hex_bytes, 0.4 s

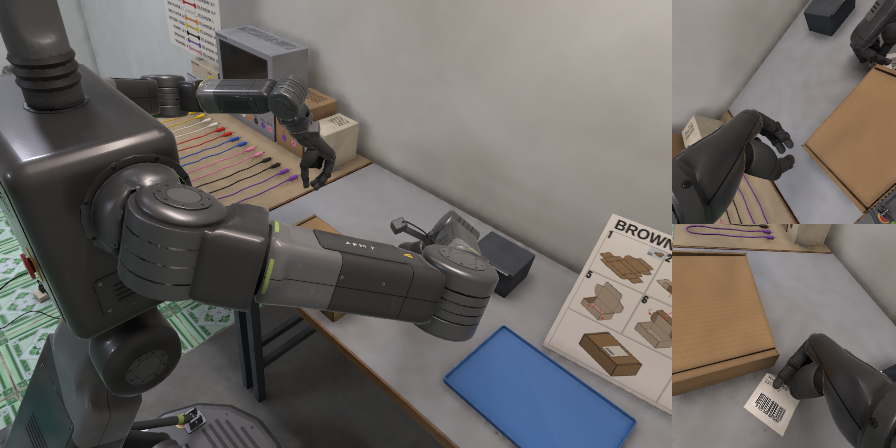R 170 718 714, -32 92 -21, -5 21 98, 0, tips 6 53 117, 20 31 116, 6 45 63, -10 43 56, -22 42 51. L -27 581 901, -23 97 -12, -85 -26 -46, 8, tips 15 -35 124, 24 -58 125, 6 -58 125, -10 -41 66, -21 -39 60. Base. Camera 1555, 3 61 79, 100 -6 0

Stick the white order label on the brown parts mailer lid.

80080B7FC7F681B80FFEC7F17658687E08A78717FF7FD81D8037FA8208087F381C8117E78037F08257ECEB2800800800800800800800800800800800800800800800800800800
